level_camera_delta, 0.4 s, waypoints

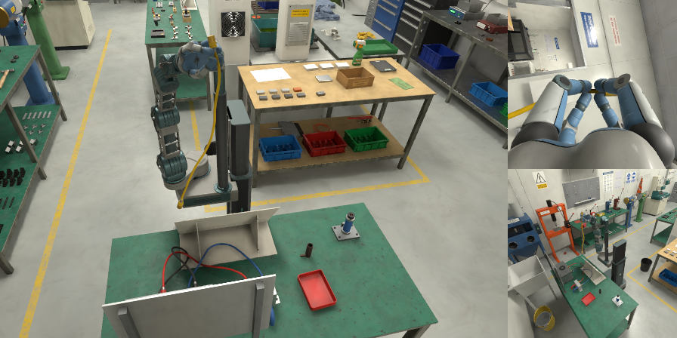R -95 381 908, 62 -41 -67, -72 -64 -27, 13, tips 0 -15 156, 17 0 157, 0 17 157, -15 0 156. Base. Camera 1271, 2 66 75, 100 -4 0

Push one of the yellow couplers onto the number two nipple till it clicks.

R502500500500500500487t500512494i479500488m500479488r519500489 B515500500
